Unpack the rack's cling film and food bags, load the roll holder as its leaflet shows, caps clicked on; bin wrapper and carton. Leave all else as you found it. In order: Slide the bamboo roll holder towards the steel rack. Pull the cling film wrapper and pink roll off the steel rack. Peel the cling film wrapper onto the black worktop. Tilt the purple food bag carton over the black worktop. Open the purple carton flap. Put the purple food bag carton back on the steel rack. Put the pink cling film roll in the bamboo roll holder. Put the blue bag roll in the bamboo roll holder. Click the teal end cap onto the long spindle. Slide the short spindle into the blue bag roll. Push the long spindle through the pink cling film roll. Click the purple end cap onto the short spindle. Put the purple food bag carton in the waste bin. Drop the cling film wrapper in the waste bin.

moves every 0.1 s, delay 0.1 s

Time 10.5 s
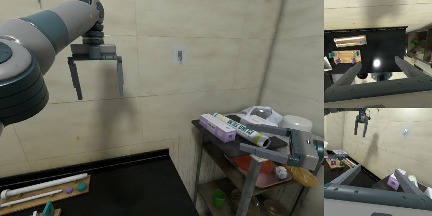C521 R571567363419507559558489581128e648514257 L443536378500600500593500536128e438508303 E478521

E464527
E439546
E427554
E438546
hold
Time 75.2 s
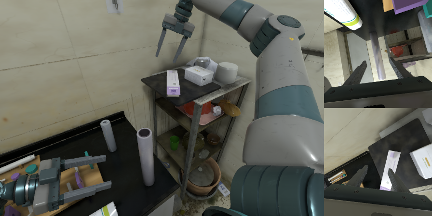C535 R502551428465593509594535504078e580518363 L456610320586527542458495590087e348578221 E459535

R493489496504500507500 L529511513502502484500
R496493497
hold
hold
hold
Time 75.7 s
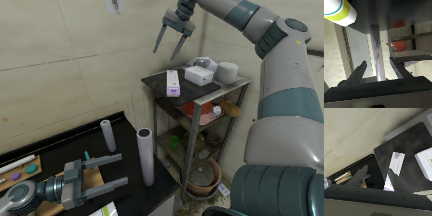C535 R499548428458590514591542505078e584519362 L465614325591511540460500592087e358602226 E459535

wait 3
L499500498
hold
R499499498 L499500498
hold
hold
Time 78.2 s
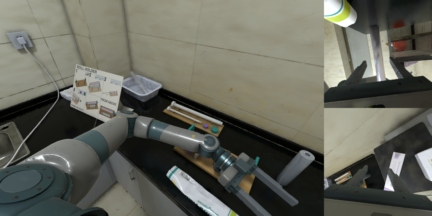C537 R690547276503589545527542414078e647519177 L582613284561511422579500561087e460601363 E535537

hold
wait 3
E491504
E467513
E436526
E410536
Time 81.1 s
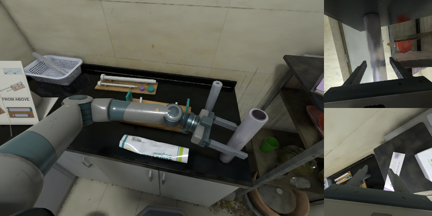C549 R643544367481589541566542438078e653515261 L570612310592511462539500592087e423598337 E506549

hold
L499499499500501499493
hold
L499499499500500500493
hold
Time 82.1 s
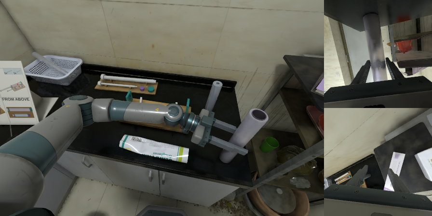C549 R643543367481589541566542438078e653515260 L570612310591511461539500592059e423599337 E506549

hold
L499499499500500500493
hold
L499499499500500500493
hold
hold
L499499499500500500504
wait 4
L499485499
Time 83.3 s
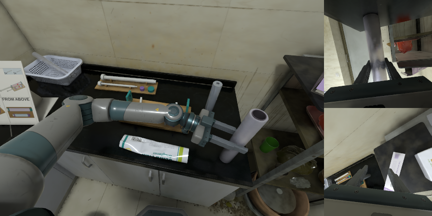C549 R643543367481589541566542438078e653515260 L570612310592511461539500592049e423599337 E506549

L498470499
L497458500502500503500
L496456502503501507500
L491457506505502513500
L485460512506502517500
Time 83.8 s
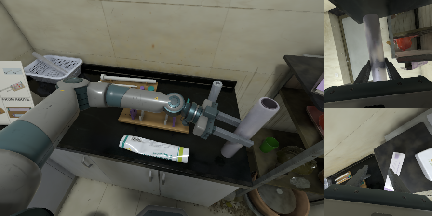C549 R643543367481589541566542438078e654515260 L569599311591516461539500592049e423584343 E506549

L476465521507502520500
L468471527508501522500e490404502
L460478535508501522500e485417494
Re498497502 L455484541509500522500e483430490
L450490545508499522500
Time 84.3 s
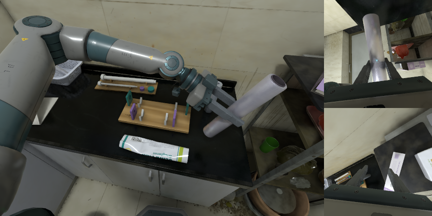C549 R642543367481589541566542438078e653515260 L557587322580546463541503591049e421541348 E506549

L448495547509499522500
L445501548508499522500
L445506549508499521500
L444510550508498521500e494472490
L444514549508497521500e498474491
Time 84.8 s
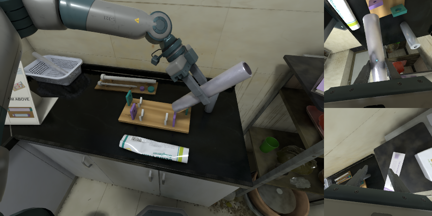C549 R643543367481589541566542438078e653514260 L536586342562573471538504592049e413520342 E506549

L445518548509497521500e502478493
L445521547509497521500e507482495
L447525546509497522500e512485497
L448529544509496522500e517487499
L452532540508496523500e523490501
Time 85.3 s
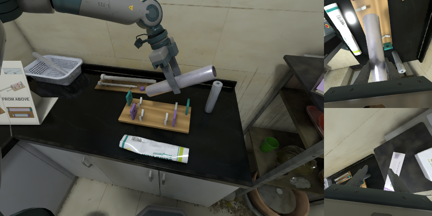C549 R643543367481589541566542438078e654514260 L513595363538591483533504594049e413510339 E506549

L455535537508496523500e527494503
L461538531509496523500e532499506
L465540527509495523500e531509509
L471542520509495522500e531520513
L477542515508495521500e530529515
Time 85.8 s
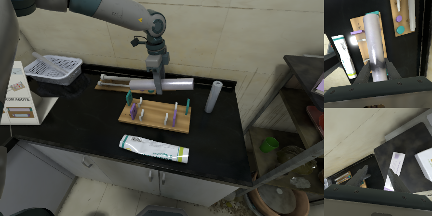C549 R643543367481589541566542438078e653514260 L496610377507600496525502597049e422508340 E506549

L486532508506497516500e523526512
Le515518508
hold
hold
hold
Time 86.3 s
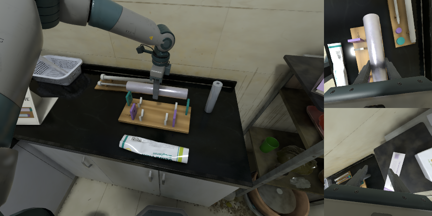C549 R643544367481589540566542438078e653514260 L491620381489599503521499598049e430515343 E506549

hold
hold
L499508499499499500500
L499517499
L499524499
L500526499
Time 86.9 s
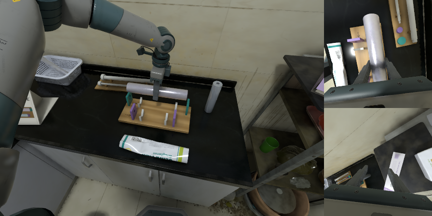C549 R643543367481589541566542438078e653514260 L491623381489599502521500598049e430517344 E506549

L500526498
L500525499e499528507
L499525498
L499524499
L499517499
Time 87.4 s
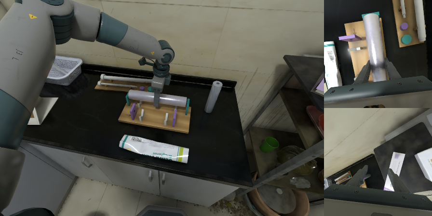C549 R643544367481589541566542438078e653514260 L492634380489599502520501598049e431527347 E506549

L499508499500500499517
hold
L499500499
hold
hold
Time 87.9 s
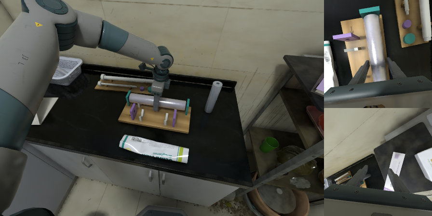C549 R643544367481589541566542438078e653514260 L491639381490599502521501598066e431530347 E506549

hold
hold
L501482499
L503465498
L504452498
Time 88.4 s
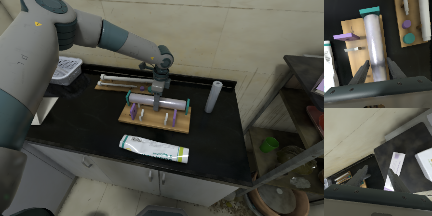C549 R643544367481589540566542438078e653514260 L492636380490599502521501598066e431530347 E506549

R499498498 L505452498500499498500
L508461498499498493500
L512471498497498487500e480494496
L518480498497497482500
L523485498496497479514
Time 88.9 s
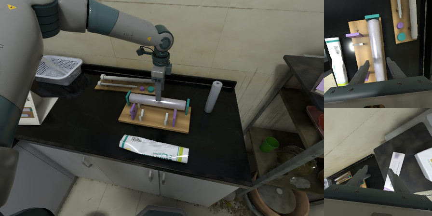C549 R643543367481589541566542438078e653514260 L496620380499600500519500598066e426521345 E506549

L530488498497496477500
L534489498497496477500
L538490498497496477500
L540492498497496477500
L542493499497496477500
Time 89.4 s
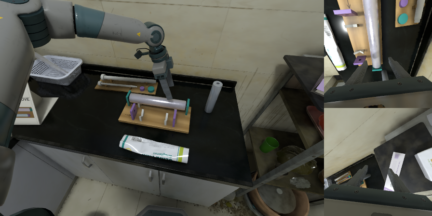C549 R643543367481589541566542438078e653514260 L510615379531595496513500599080e416527345 E506549

L543494499498496477500e495530504
L543495499498496477500e495531503
L543495499498496477500
L541496499499496477500
L539496499499496476500
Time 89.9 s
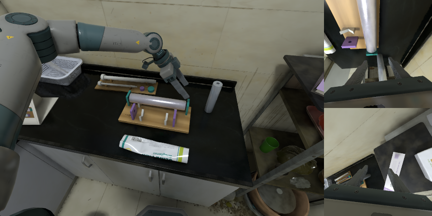C549 R643543367481589541566542438078e653514260 L529613379560580495507500600080e413539346 E506549

L536497499499496476500
L531497499499496478500
L520498500499497484500
hold
L502498499
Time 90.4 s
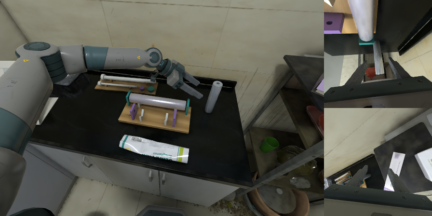C549 R643543367481589540566542438078e653514260 L542613379581559498502501600080e411556346 E506549

hold
hold
hold
L513509498501500500500
L526519498
L533525497
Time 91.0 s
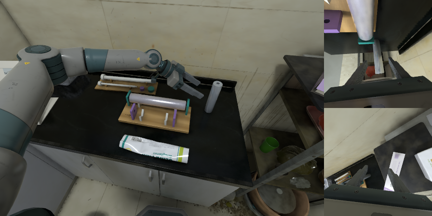C549 R643543367481589541566542438078e654514260 L543613379582557498502501600080e412558346 E506549

L533524498
L529521498
L527519498
L526518498501499500500
L525517499
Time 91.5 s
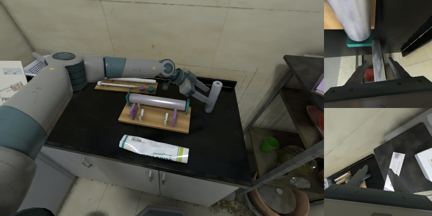C549 R643544367481589540566542438078e653514260 L557623379582557498502500600080e425565347 E506549

L517511499
L508506499
hold
hold
hold
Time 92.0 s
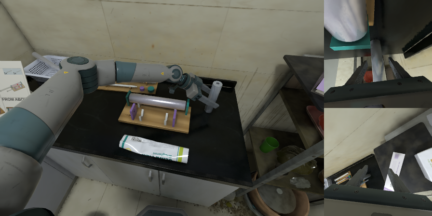C549 R643544367481589541566542438078e653514260 L564628379582558499502500600080e432568348 E506549

L500498499500500500493
hold
hold
hold
hold
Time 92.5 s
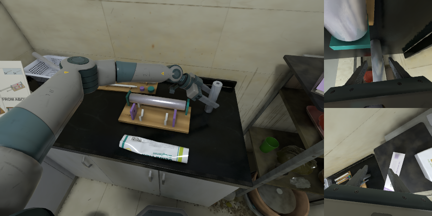C549 R643543367481589541566542438078e653514260 L564628379582558499502500600080e432568348 E506549

L498499499500500500493
hold
L499499499500500500493
hold
L499499499500500500493
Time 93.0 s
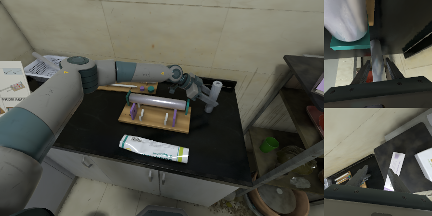C549 R643543367481589541566542438078e653514260 L564628379582558499502500600059e432568348 E506549

hold
L499499499500500500493
hold
L499498499500500500493
hold
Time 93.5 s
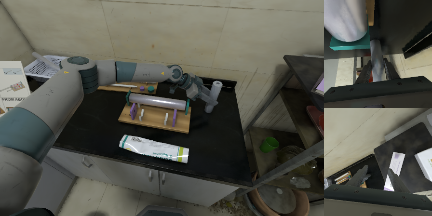C549 R643543367481589541566542438078e653514260 L564628379582558499502500600045e432568348 E506549

L499498499500500500493
hold
hold
L499499499501500499504
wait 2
L499499499500500500500
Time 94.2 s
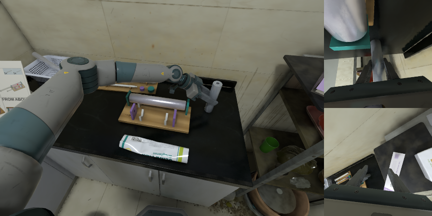C549 R643543367481589541566542438078e653514260 L564628379582557499502500600042e432568348 E506549

hold
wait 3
L499485498
L499471498
L501461498501500503500e505462505
L503460496501501507500
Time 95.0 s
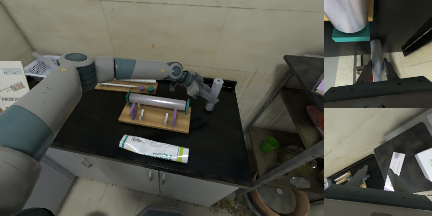C549 R643544367481589540566542438078e653514260 L564623378582558499502500600042e432565348 E506549

L506463494502502513500
L506467491503502518500
L501471490503501522500
L494474488503501523500
L485477488503501523500
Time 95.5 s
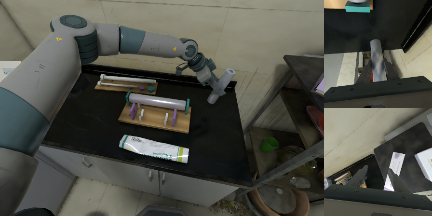C549 R643544367481589541566542438078e653514260 L566609376567574499504497600042e441541349 E506549

L477480487503502523500
L470483486503501523500
L464485485503501524500
L458488485503501524500
L453491484503502524500e512465486
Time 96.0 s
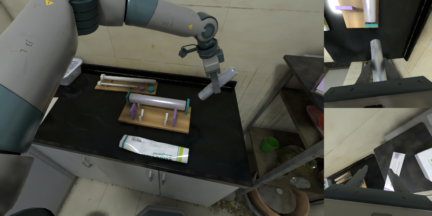C549 R642543367481589540566542438078e653514260 L555602370538592503507494600042e450519344 E506549

L447495485502502523500e508469487
L443499484502502524500
L439502485502502524500
L437505485502502524500
L435509487502501524500
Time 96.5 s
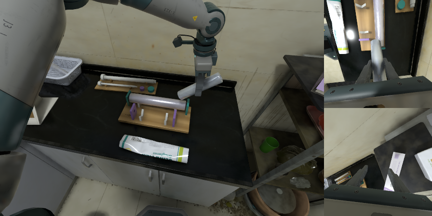C549 R642543367481589541566542438078e653514260 L532601365505600506512493599042e452504338 E506549

L434512488501501524500
L434516489501502524500e507494496
L435520491501502523500e510498497
L436524493501502523500e513505501
L439528495501502523500e507522510
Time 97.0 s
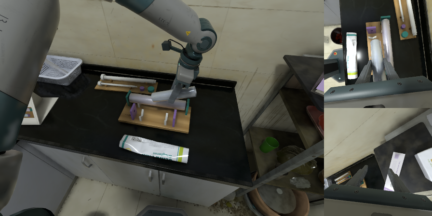C549 R643543367481589541566542438078e653514260 L505607361471595509516495599042e453499335 E506549

L443532498501503524500e504540519
L449534500501503523500e503549521
L466525501501502516500e503539516
L483514500
hold
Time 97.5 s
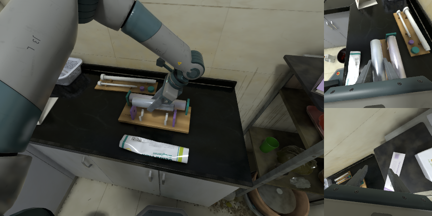C549 R643544367481590540566542438078e653514260 L484619361445582512520500598042e454512341 E506549

L498500498
hold
hold
L499508499
L499516499499500500500e500521507
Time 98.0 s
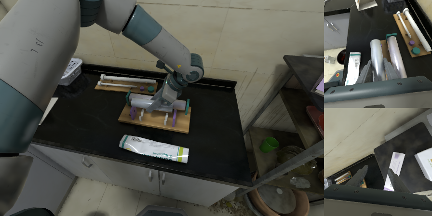C549 R643544367481589541566542438078e653514260 L484620361444582512520500598042e454514342 E506549

L499522499e497531510
L499524499e499530509
L499524499e502526507
L499523499
L499523499
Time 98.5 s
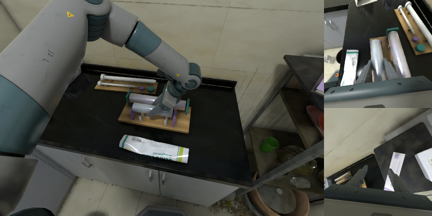C549 R643543367481589540566542438078e653514260 L484630361443582511520501598042e454523344 E506549

L499523499
L500516499
L500508499500501500517
hold
hold
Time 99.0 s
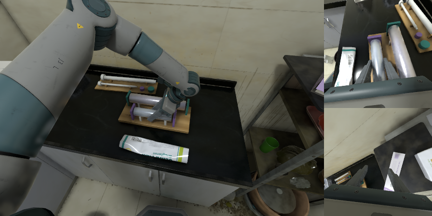C549 R643543367481589541566542438078e653514260 L484637361443582512521501598058e455529346 E506549

hold
hold
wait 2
R478508507502494498497 L507487497
R457518515504487497500 L516475496
R441525521505483496497 L523465495
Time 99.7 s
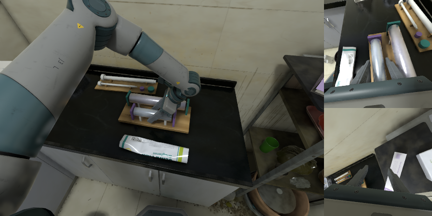C549 R639545368481589541569542441075e653515260 L485635360443582512521501598059e455529346 E506549

R437526522505482495500e493503521 L523463496500500499500
R436526522505483495497e491500523 L516463502500499496500
R435526521505484496500e489499525 L506465510500499493500
R434527520505484496497e488500527 L488471521500498491500
R433526520505484496500 L473479528499499491500
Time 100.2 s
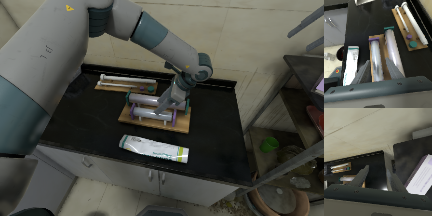C549 R613557378477588541584540463066e650515268 L492620362448584511520499598059e456520343 E506549

R434526520505485496497 L461485532499499492500
R434526520505485496500 L456489533500499493493
R435527519505486496497e480501535 L454491534500499494500e451497499
R435527518505486497500e477500537 L454493533500499494493e453498497
R435526517505486497497e474500538 L454494533500500494500
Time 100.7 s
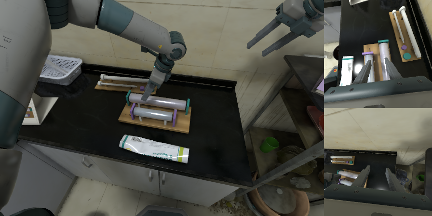C549 R586569387473587542592536485060e644515282 L477614376457590509518499598047e435515343 E506549

R435526517505486496500 L452495532500500494493
R434527517505486496497 L452496532500500494500
R434527517505487496500 L452497532500499495500
R435527516505487496500e464507541 L452498531500499495500
R435527516505487496500e461507540 L452499531501499495500
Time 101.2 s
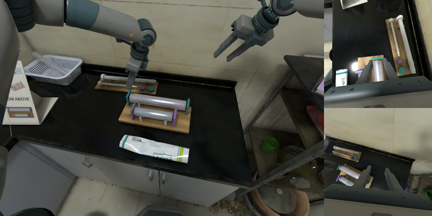C549 R559581395470586542595530506054e633516298 L457613390465593508518498598040e416516341 E506549

R435528515505487496500e458509540 L452499531501500494500
R435529515505486496500e456512539 L452500531501500494500
R436529515505486496500e454514538 L452500531500500494500
R436530514505486496500e452518537 L452501531500500494500
R437530514505486496500e451519534 L452502530500500494500
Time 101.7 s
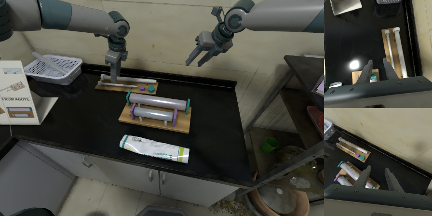C549 R531594402467585541593523527054e615519314 L437613404474596508517497599040e401521338 E506549

R437531513505486496500 L452503530500500494500
R438532513506485495500 L452503530500500494500
R439533512506485494500 L453505530500499493500
R440536511506483494500e446529524 L454507529501499492500
R442538509507482494500e446530521 L455511528501499490500
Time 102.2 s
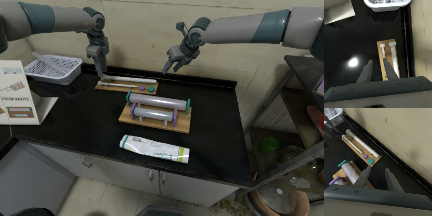C549 R505608409465585539586513548054e594528328 L417615417484598506516496599040e393528337 E506549

R449541506507480493500 L459515525501500488500
R458539503507481493500 L464519521500500487500
R474528501505486495500 L477515513500500490500
L490508506
R498503499
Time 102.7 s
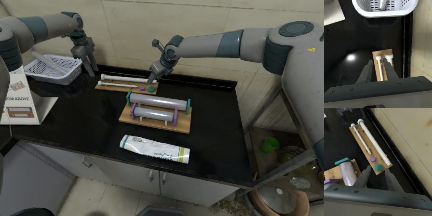C549 R486624411463586537572501569054e576540334 L402622426501600505514494599040e393541338 E506549

hold
hold
R500499499
hold
hold
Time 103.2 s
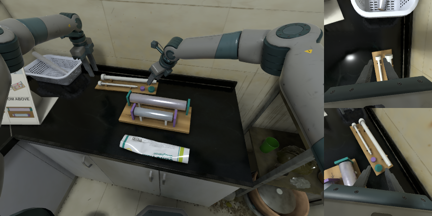C549 R486624411463585537571501570054e575541335 L402623427501600506514494599040e393542338 E506549

R502498499 L503498497
hold
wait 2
R501499499
hold
hold
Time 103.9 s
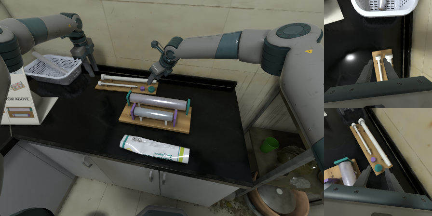C549 R486624411463585537571501570054e575541335 L402623427501600506514494599040e392542338 E506549

R498514503501500499500 L502515499
R495530508 L503531501
R493541510e478533505 L503541502
R493541511e477534503 L502540502501500500500
R493535509e478532502 L502535501
R494529507e480530501 L502529500
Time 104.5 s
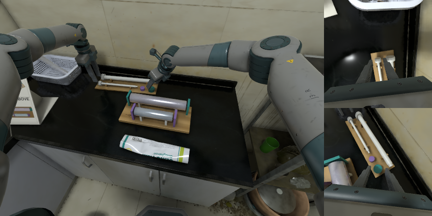C549 R484636415464586537571500570054e569550336 L403635428501600506514494599040e395549339 E506549

R495518503e486522500 L502520499
R499509501e492513500
Re497506499 L501502498
hold
hold
